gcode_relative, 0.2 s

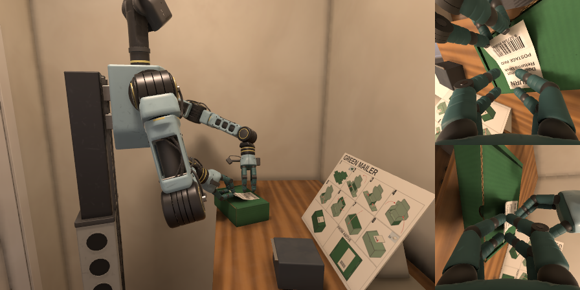R 359 22 894, 82 18 -54, 53 11 84, 0, tips 18 -9 130, 19 5 131, -19 2 129, -19 -13 130. L 441 18 893, -15 -42 -89, 33 83 -45, 22, tips 18 20 131, 19 -19 131, -19 -19 131, -19 19 131. Base. Camera 19 -887 1260, 30 94 -19, 95 -31 -1

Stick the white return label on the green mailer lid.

T1 G91 G1 X0.4 Y-0.2 Z-0.3
T1 M100 (middle) 0.0 -1.7 -0.5
T1 M100 (ring) 0.0 1.7 -0.7
T2 G91 G1 X-0.3 Y-1.0 Z-10.2 A-0.2 B-0.3 C0.1 S22.1
